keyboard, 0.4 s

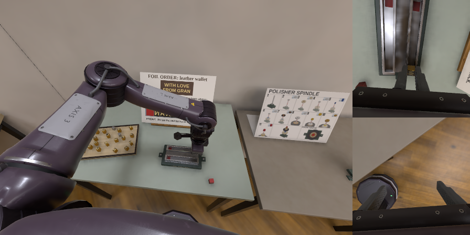R 658 570 -40, 0 100 0, 83 1 -56, 110. L 91 588 310, 1 99 14, 10 -14 98, 16. Base. Head 11 49. Camera 654, 0 75 66, 100 0 0

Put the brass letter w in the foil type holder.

L> d4 f9 w5 k7 x16
